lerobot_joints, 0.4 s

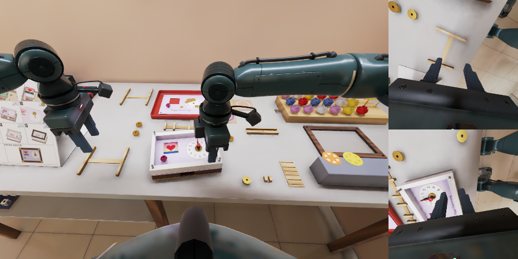R joints 99 24 -99 108 97 -82 -14, 394 -45 97, -1 0 -100, -99 -11 1, 28. L joints 92 63 -86 114 93 -95 -32, 412 277 130, 0 0 -100, -99 -12 0, 50. Torso joints 326. Base. Head 0 44. Camera 111 0 458, 72 0 -69, 0 -100 0
{"right_j1.pos": 98.7, "right_j2.pos": 24.2, "right_j3.pos": -99.1, "right_j4.pos": 107.8, "right_j5.pos": 96.5, "right_j6.pos": -82.3, "right_j7.pos": -14.0, "right_grip.pos": 26, "left_j1.pos": 92.4, "left_j2.pos": 63.2, "left_j3.pos": -85.8, "left_j4.pos": 113.8, "left_j5.pos": 93.5, "left_j6.pos": -95.2, "left_j7.pos": -32.3, "left_grip.pos": 45, "t1.pos": 326.3, "forward.pos": 0.0, "left.pos": 0.0, "turn_left.pos": 0.0, "pan.pos": 0.0, "tilt.pos": 44.0}

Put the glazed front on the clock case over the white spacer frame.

{"right_j1.pos": 100.7, "right_j2.pos": 42.3, "right_j3.pos": -101.9, "right_j4.pos": 113.6, "right_j5.pos": 95.9, "right_j6.pos": -83.0, "right_j7.pos": -24.9, "right_grip.pos": 26, "left_j1.pos": 92.4, "left_j2.pos": 63.1, "left_j3.pos": -85.8, "left_j4.pos": 113.8, "left_j5.pos": 93.5, "left_j6.pos": -95.4, "left_j7.pos": -32.2, "left_grip.pos": 45, "t1.pos": 325.7, "forward.pos": 0.0, "left.pos": 0.0, "turn_left.pos": 0.0, "pan.pos": 0.0, "tilt.pos": 44.0}
